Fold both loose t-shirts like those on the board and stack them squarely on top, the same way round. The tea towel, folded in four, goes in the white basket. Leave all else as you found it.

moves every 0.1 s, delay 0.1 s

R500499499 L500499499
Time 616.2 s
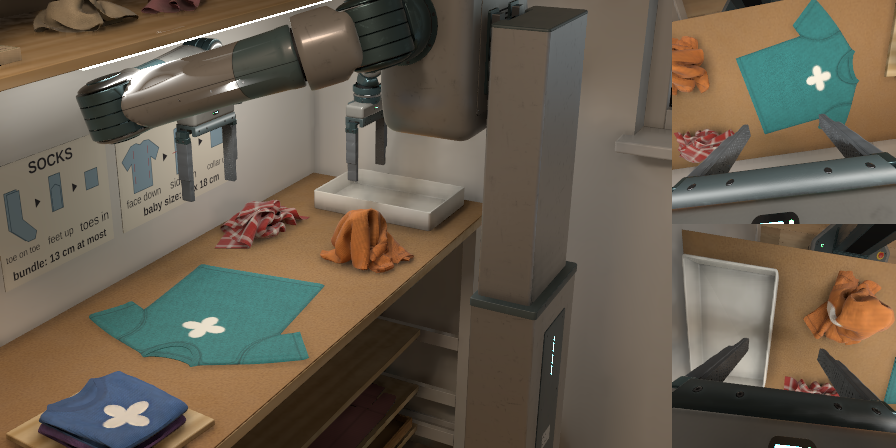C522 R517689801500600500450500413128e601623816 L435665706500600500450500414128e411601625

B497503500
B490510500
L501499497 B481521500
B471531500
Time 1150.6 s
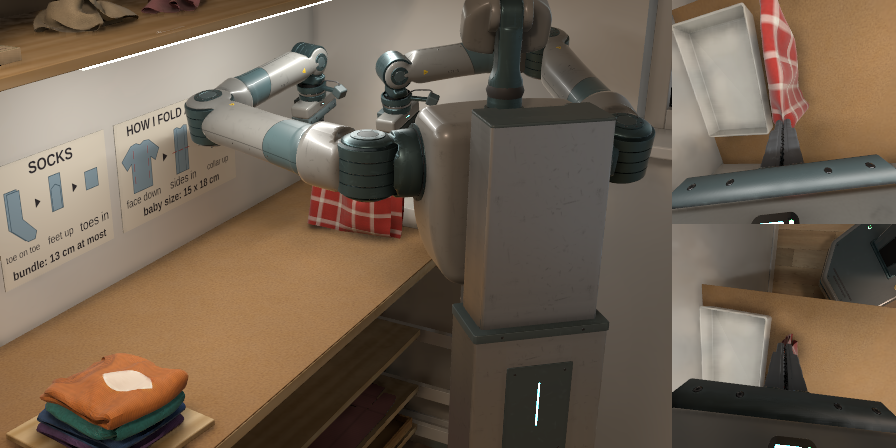C522 R537686779509598516451518415002e615612779 L489686807509598515451517415002e436633727

hold
hold
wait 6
R504499503 L504499503
R506500507 L506499508
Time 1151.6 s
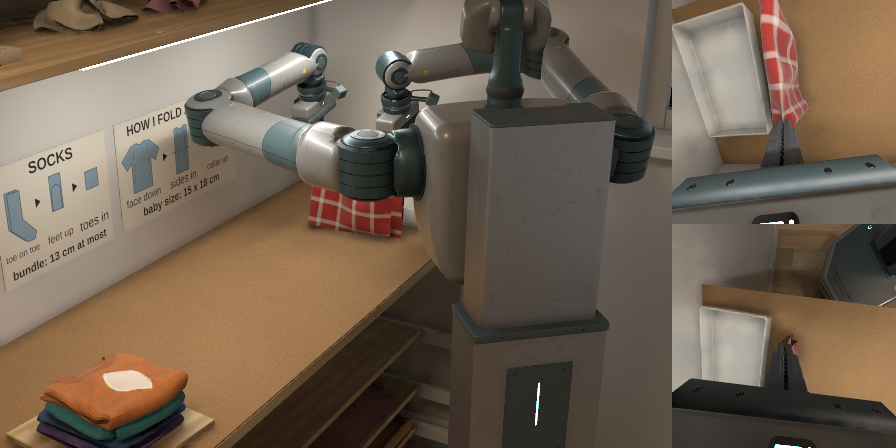C522 R537686779509598516451518415002e615612779 L489686807509598515451517415002e436634727

R509500512 L509499512
R510501514 L510500514500501501500
R510501515 L511500515
R511501516 L511501517
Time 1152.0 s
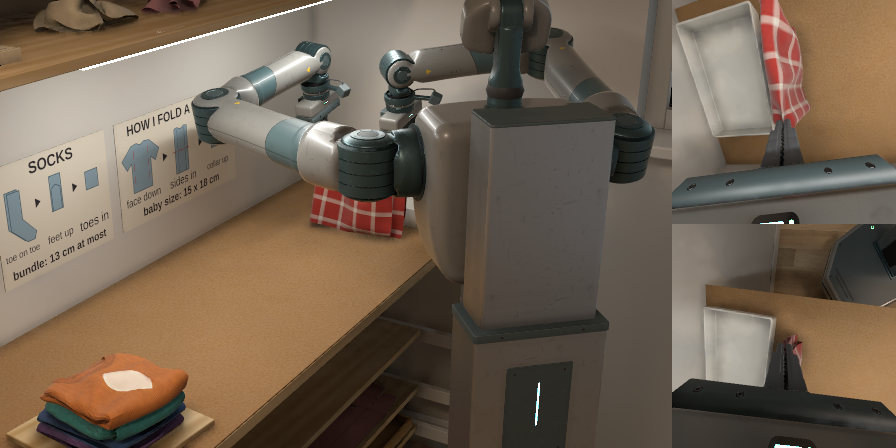C522 R540686784509598515451518415002e618613780 L492686812508599515450517415002e440633731

R512501517 L512501518501500500500
R513502519 L512503519
R514504520501500500500 L513504520502500499500
R514506521 L514506521
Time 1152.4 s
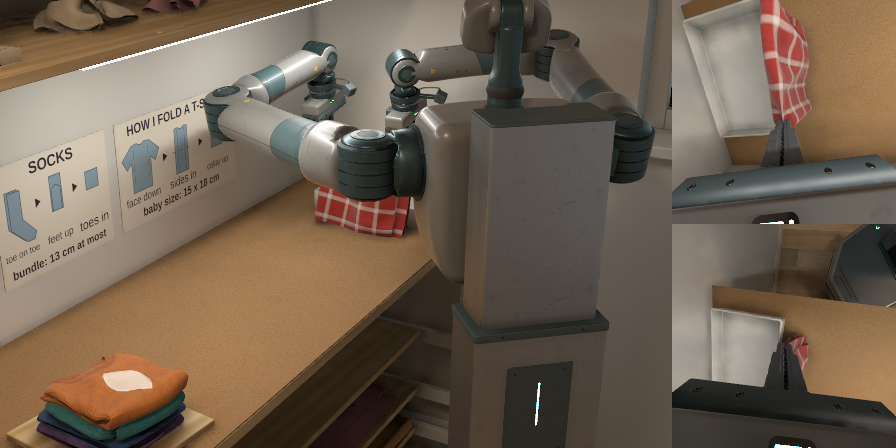C522 R543687790509598515451518415002e622614780 L496687818509598515450517415002e446634736

R514508521502500499500 L514507522503500499500
R514509522502500499500 L515508522503500499500
R515510523502500499500 L514509522503500499500
R515510523502500499500 L514510522
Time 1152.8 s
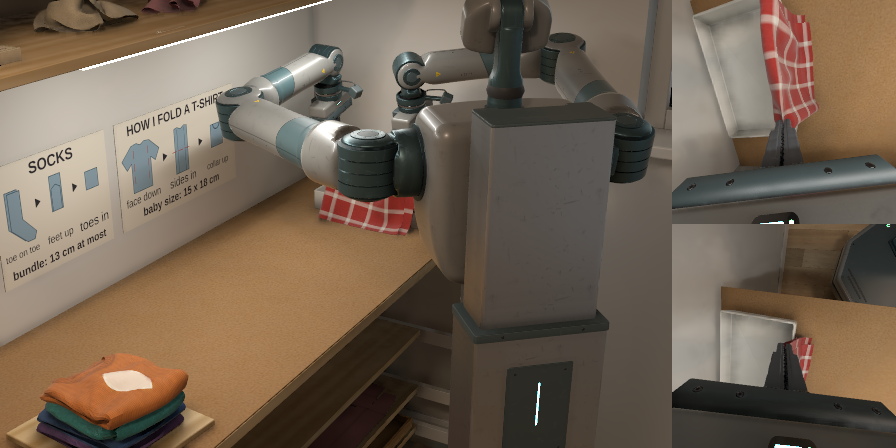C522 R548690798510598517451520415002e626616781 L500690826510598518450520416002e452635740

R515511522502500499500 L514511522502500499500
R515512522502500499500 L515512522502500499500
R514513522502500499500 L514513522503500499500
R514514521502500499500 L514514522
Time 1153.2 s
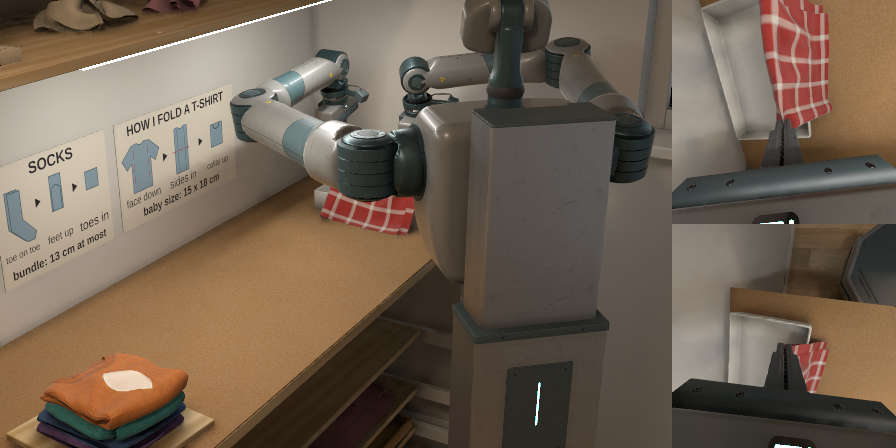C522 R553695806511598519451522416002e629619782 L505695834512597519451523416002e459638745

R513515521502500499500 L514514521503500500500
R514515521502500499500 L514514521
R513515520502499499500 L513515520502500499500
R513515520502500499500 L513515519502500499500
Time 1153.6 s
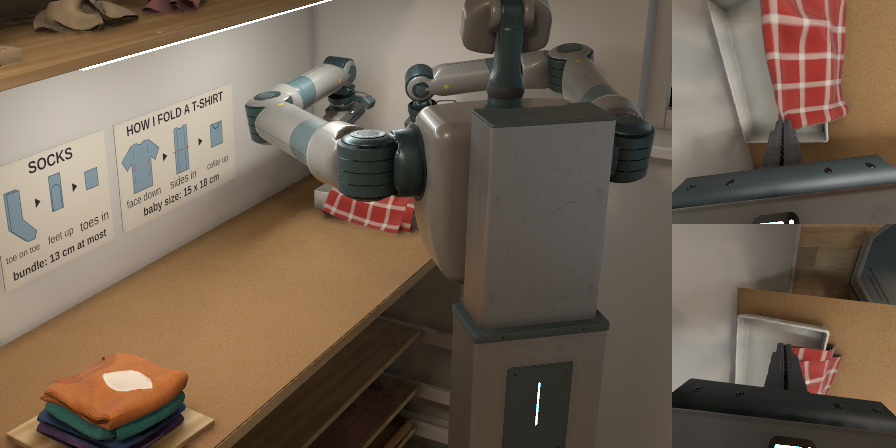C522 R557700814512597521451524416002e631623782 L509700842512597521451525417002e467640749

R512516518502500499500 L511516518
R511516518502500499500 L512515518503500500500
R511515517 L510515517
R511514516502500499500 L510514516502500499500
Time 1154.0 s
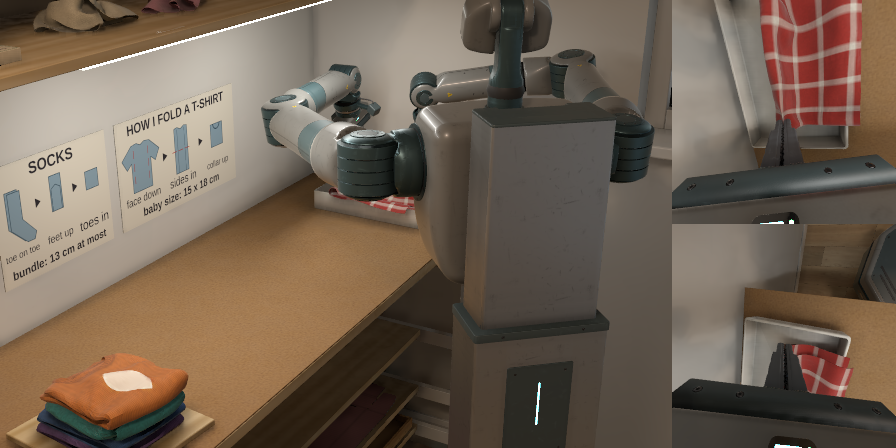C522 R561706820514597522452526416002e633626782 L513706848513596523451527417002e474643752

R510513515 L510513514502500499500
R509513513 L509512513
R508512513501500500500 L509511513
R508511512502500500500 L508511512
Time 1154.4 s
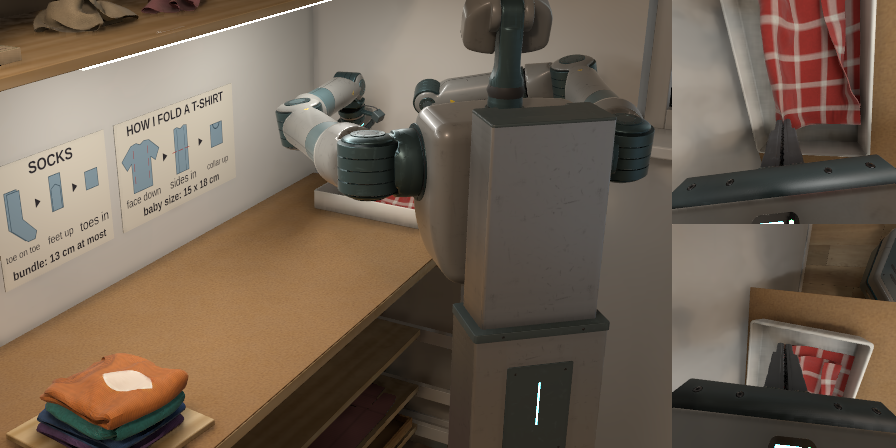C522 R564711826514596524452527417002e634629782 L516710853514596524451528418002e482645755

R507510510 L507510510501499500500
R506508508 L506508508
R504505505 L503505504
L501502501501500500500
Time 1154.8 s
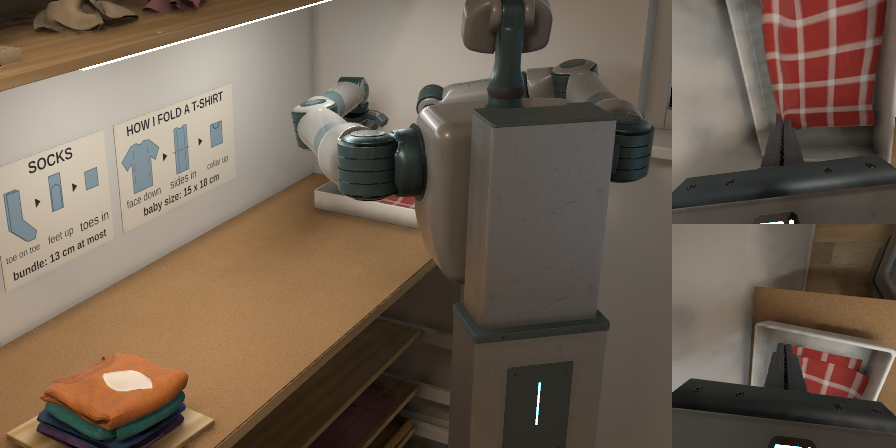C522 R566714829514596525452528417002e634631783 L518714857514596525452529417002e490646757

hold
hold
R500499499500499499500
hold
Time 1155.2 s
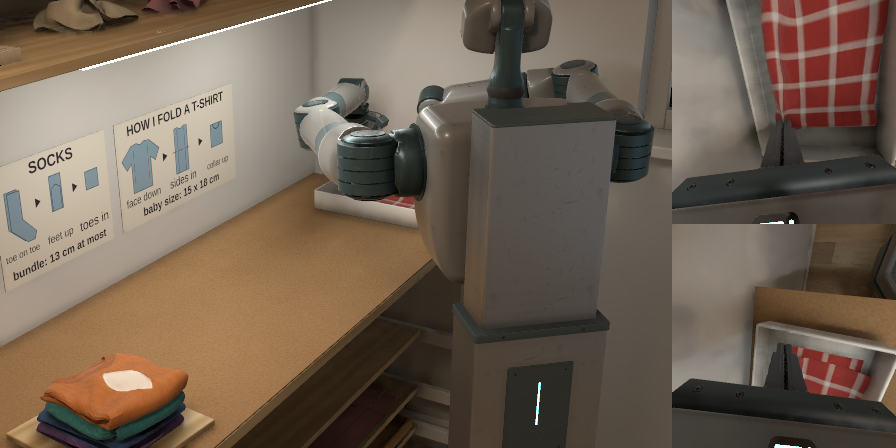C522 R566714829514596525452529417002e634631783 L518714857514596525451529418002e490646756

hold
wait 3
L500498497
hold
hold
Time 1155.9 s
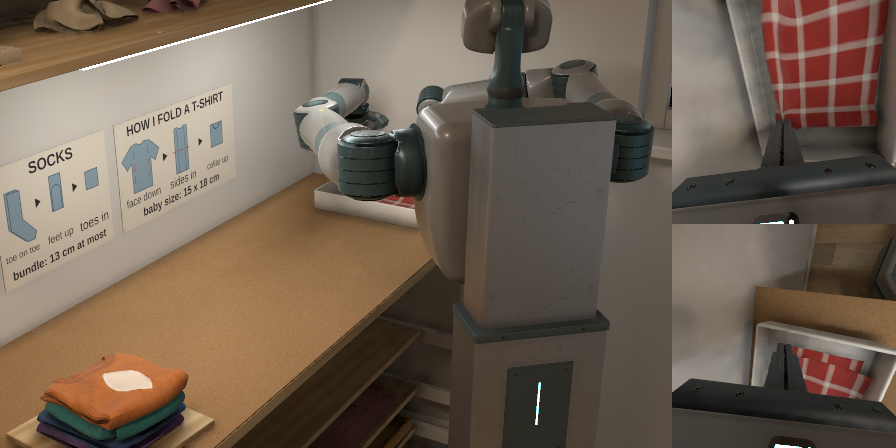C522 R566715829514596525452529417002e634631783 L518714857514596525451529418002e489646756

hold
R502500502 L501501500
R504501505501501500500 L502503504500500499500
R506504508 L504506506
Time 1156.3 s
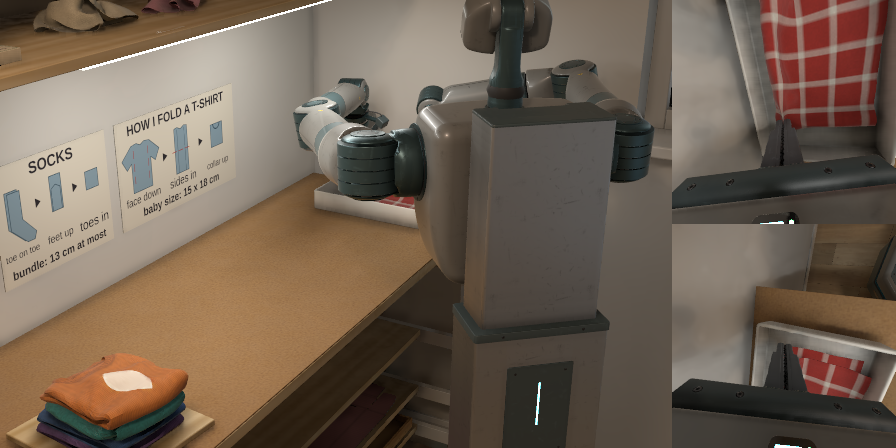C522 R566715830515596525452529417002e634631783 L519715858514596525451529418002e491646757

R506506508 L505507507
R505508507 L505508505
R504508505 L504508502e559496505
L502505499e547496503
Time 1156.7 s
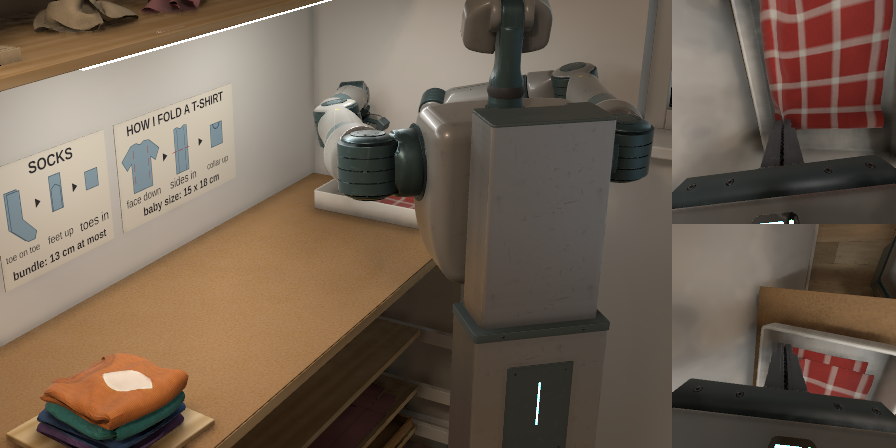C522 R568717833515596525452529418002e635633783 L520717861515596525452529418002e504646759

R502503500 Le531497501
hold
hold
R499499499
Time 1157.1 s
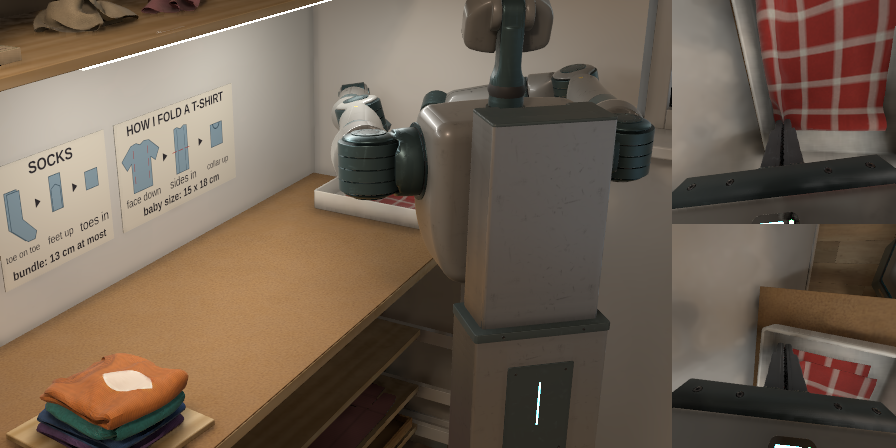C522 R569718833514596526452529418002e635634783 L521719862515596525452529418002e513645759

R500499499500500500512 L499499495500500500513
hold
hold
hold
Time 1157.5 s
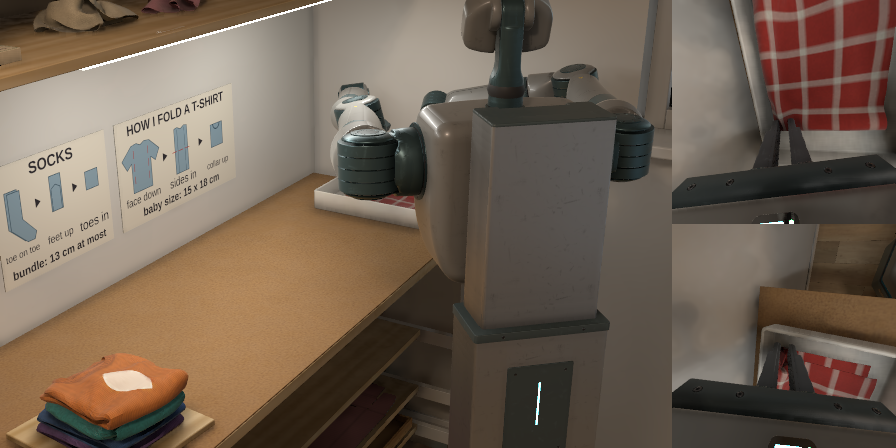C522 R569718833514596525452529418014e635634783 L520719862515596525452529418015e512645759

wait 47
R499497498 L500496494e495502500
R499496498 L499495494e488502500
R499493497 L499492494e480503498
R499492497 L497491493e474502497
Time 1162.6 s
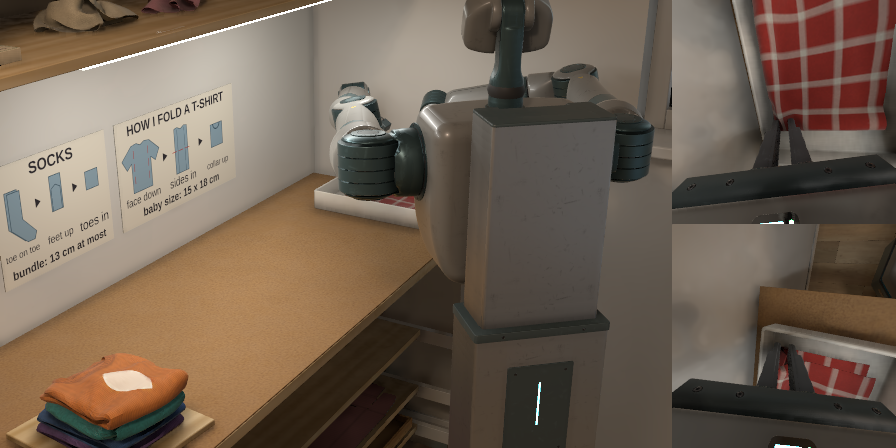C522 R568718833514596526452529417014e635633783 L520718862515596525451529417015e508645759

R498489496 L498489492
R498487496 L498487492
R497485495 L498485492
R498483495 L498483492
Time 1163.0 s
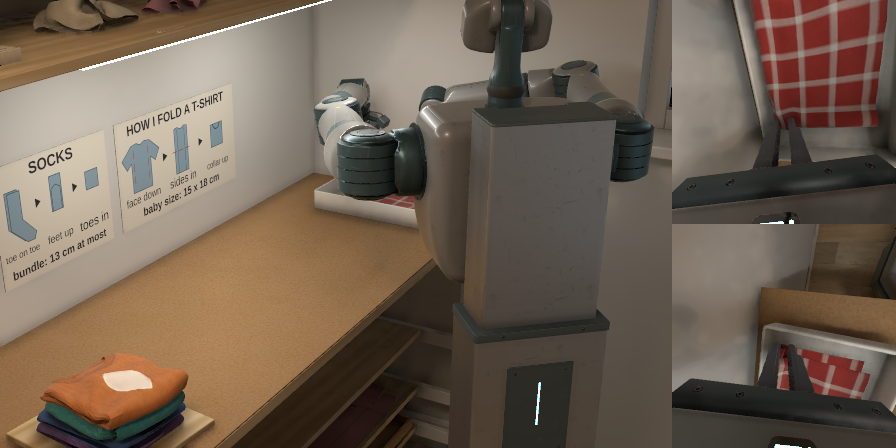C522 R568714832515596525452529418014e635631783 L520714860515596525452529417015e499645758

R497481495 L497480491
R497480494 L497480491
R498485495 L498485493
L499492495
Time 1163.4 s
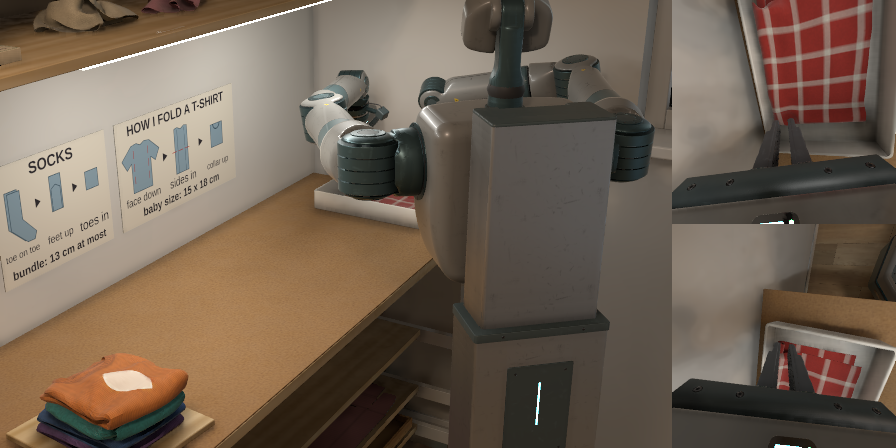C522 R567708831514596526452529418014e635627782 L519708858515596525452529418015e492642757

hold
hold
hold
hold
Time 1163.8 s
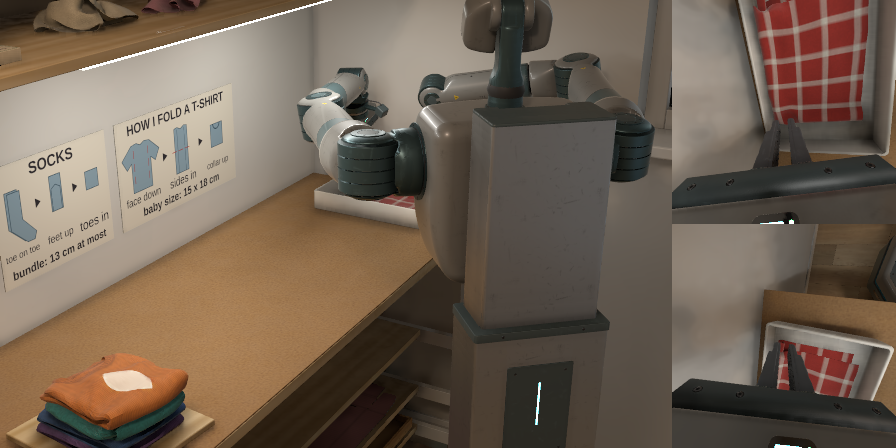C522 R567707830514596525452529418014e635627782 L519708858515596525452529418015e492642757

hold
R499499499
hold
hold
R499499498
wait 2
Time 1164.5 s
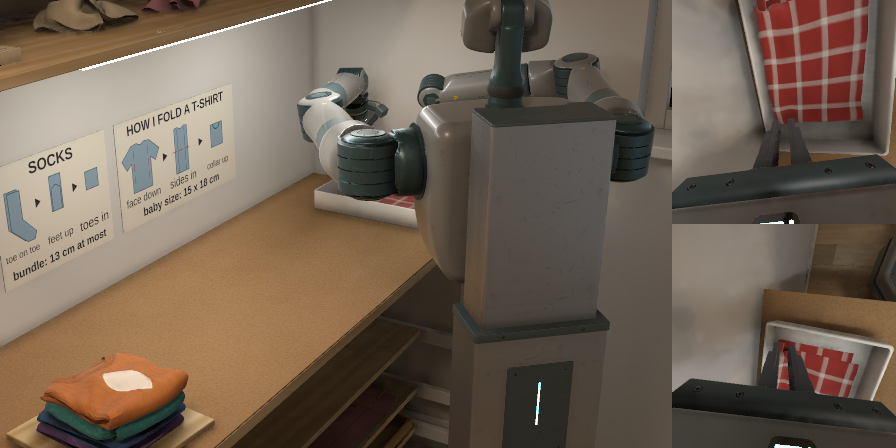C522 R566708830514596525452529418014e635627782 L519708858515596525452529417015e492642757

R500499499
R499494497500500500504 L499493495500499500504
R497484493 L496484491
R493473487499500500506 L492473485499499501505
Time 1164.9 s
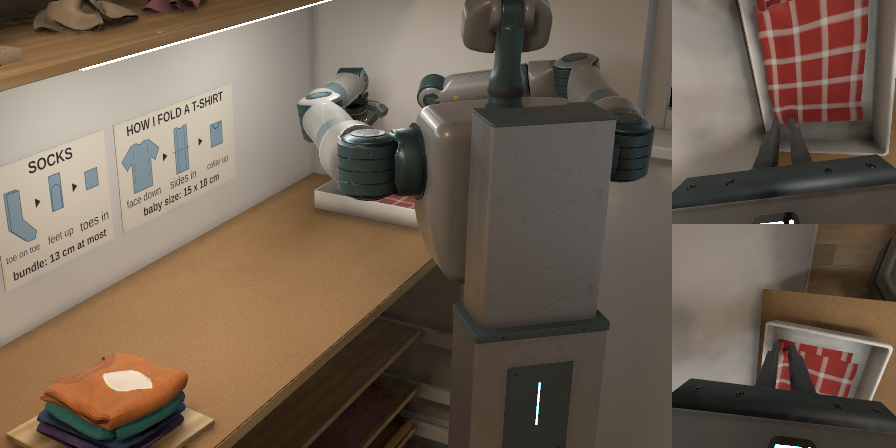C522 R566707830515596525452529417018e635627782 L519708858515596525452529417019e491642757

R490465482498500501500 L490465480
R488462477498500501509 L488461476498500502509
R486462474497501501500 L486462472498501502500
R485465469497502502515 L484463468497502502516
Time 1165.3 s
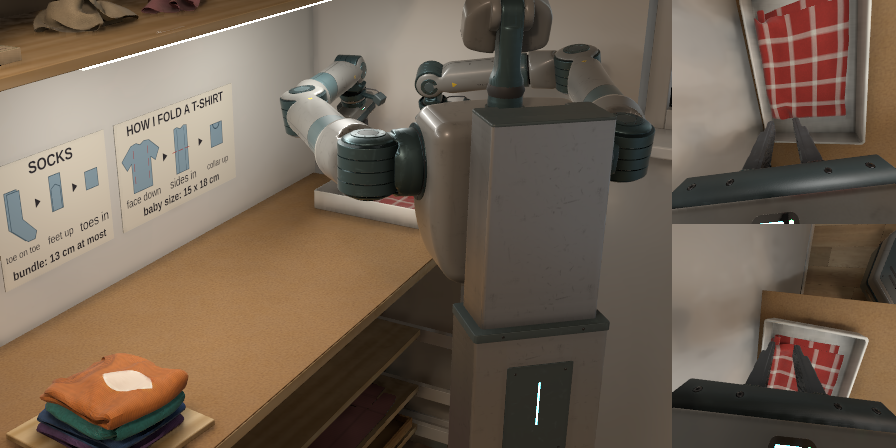C522 R563696824514596524451527417033e634620782 L515696852513596524452527417033e478636754

R484466465496504503500 L482466463496504503500
R484468459495505504516 L482468459495505503515
R485469454494506504500e496484497 L483470455494506504500
R486473450494506504515e496485497 L483472452494507504515
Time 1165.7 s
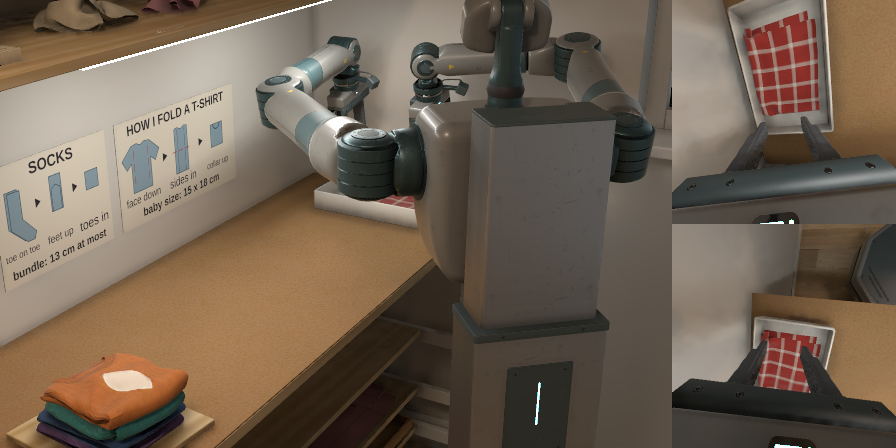C522 R557685812511598519447522418064e633614781 L509685840511597520447522418064e466630749

R487475448495507504500e497486497 L483475450494507504500
R489480447495506504512e498488497 L483479450494506504512
R490483448495506504500 L484483451495506504500
R491487452495505503508 L486487454495505503508
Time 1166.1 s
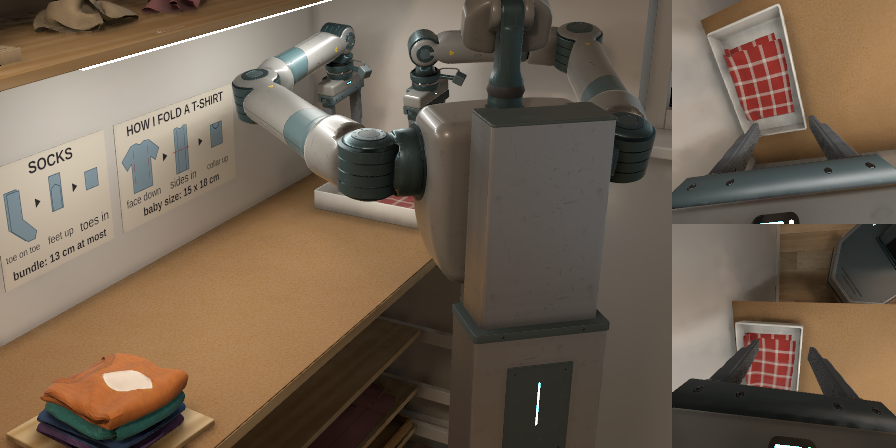C522 R553677795508599513440515421091e633608779 L503677824507599513441515421091e454626742

R492490456496504503500 L488490459495505503500
R494493467497503502500 L491494469
R498497480 L496497481
R500499492
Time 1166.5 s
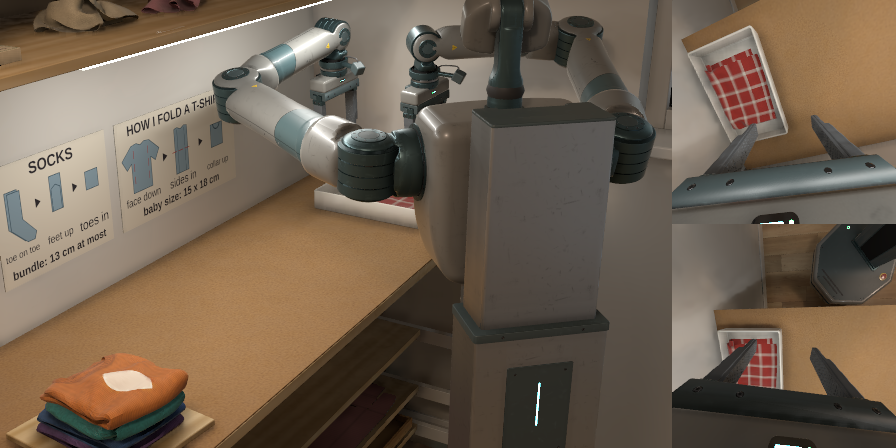C522 R550673781505599509436510424099e632606779 L499674811504600509436510423099e447625737

L501499498
hold
hold
hold
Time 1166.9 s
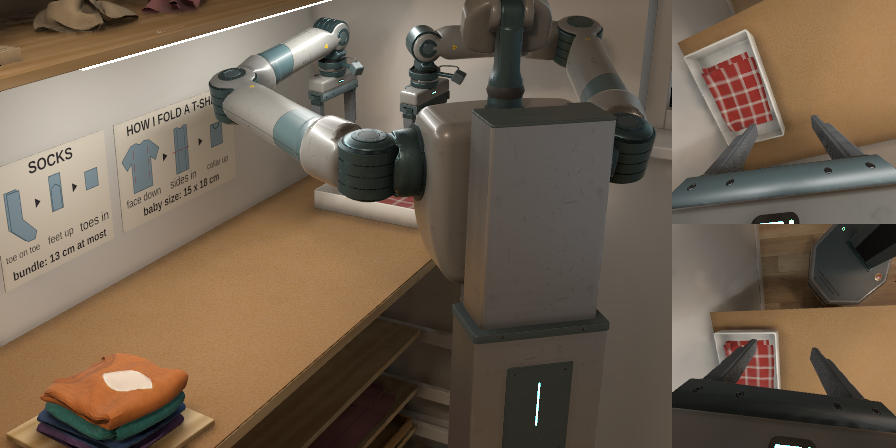C522 R550674780505600508436509424099e632606779 L499674810504600508436509423099e447625737

hold
R502499499 L502499500
hold
L502499500
hold
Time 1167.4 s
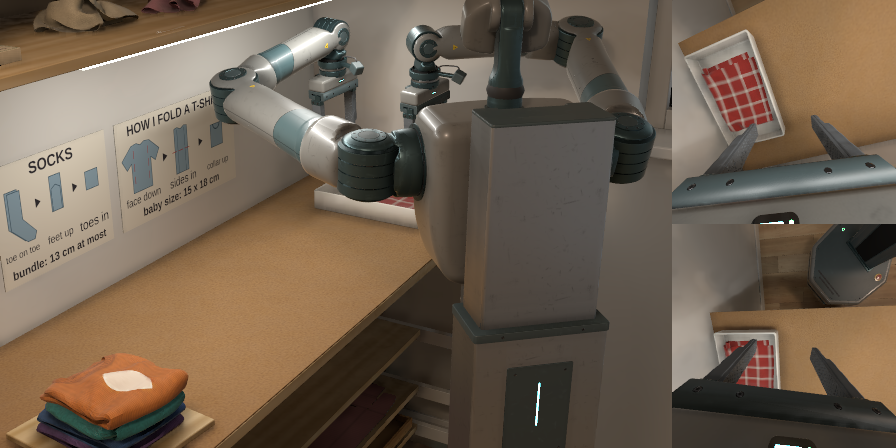C522 R551674780505600508436509424099e632606779 L499674810504600508436509423099e448625737

hold
hold
hold
hold
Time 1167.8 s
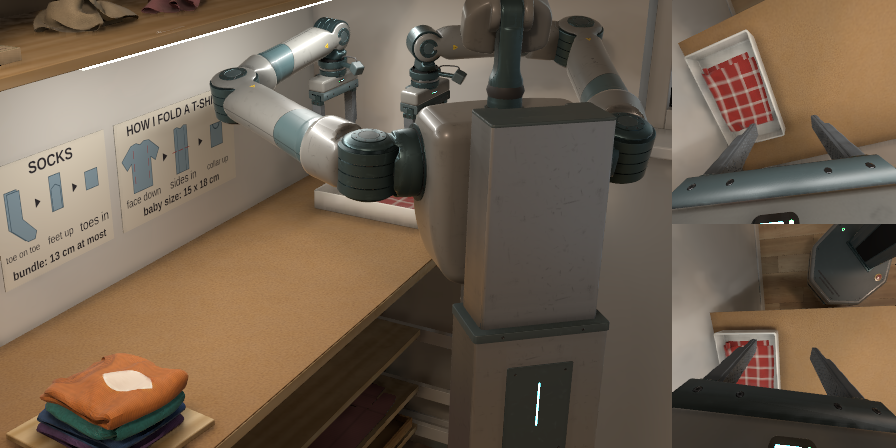C522 R551674780505600508436509424099e632606779 L499674810504600508436509423099e448625737

hold
hold
hold
